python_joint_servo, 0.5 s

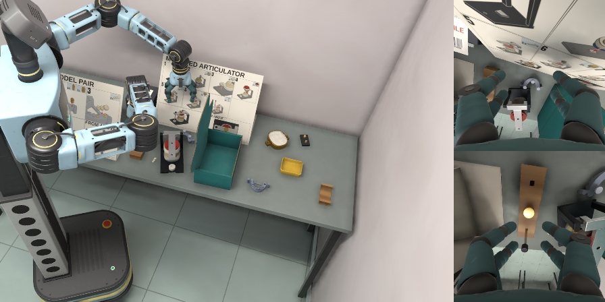R joints 81 -6 -103 83 84 -82 114, 352 101 928, -3 -8 -100, 92 -39 0, 39, tips 19 -27 131, 19 27 131, -19 27 131, -19 -27 131. L joints 96 38 -108 85 -84 75 34, 535 193 991, 1 -1 -100, 98 -20 1, 72, tips 19 44 131, 19 -45 131, -19 -45 131, -19 44 131. Torso joints 781. Base. Camera 264 -1050 2193, 24 59 -77, 96 -28 8
right.servo_j([1.413, -0.111, -1.799, 1.454, 1.465, -1.426, 1.990])
right.gripper.move(0.039)
right.move_thumb(0.019, -0.027, 0.131)
right.move_index(0.019, 0.027, 0.131)
right.move_middle(-0.019, 0.027, 0.131)
right.move_ring(-0.019, -0.027, 0.131)
left.servo_j([1.677, 0.663, -1.893, 1.484, -1.466, 1.311, 0.592])
left.gripper.move(0.072)
left.move_thumb(0.019, 0.044, 0.131)
left.move_index(0.019, -0.045, 0.131)
left.move_middle(-0.019, -0.045, 0.131)
left.move_ring(-0.019, 0.044, 0.131)
torso.move(0.781)
base.move(0.000, 0.000, 0.000)

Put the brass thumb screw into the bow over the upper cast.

right.servo_j([1.393, -0.121, -1.822, 1.430, 1.450, -1.398, 1.983])
right.gripper.move(0.031)
right.move_thumb(0.019, -0.022, 0.130)
right.move_index(0.019, 0.020, 0.130)
right.move_middle(-0.019, 0.020, 0.130)
right.move_ring(-0.019, -0.021, 0.130)
left.servo_j([1.676, 0.663, -1.894, 1.483, -1.466, 1.310, 0.591])
left.move_index(0.019, -0.044, 0.131)
left.move_middle(-0.019, -0.044, 0.131)
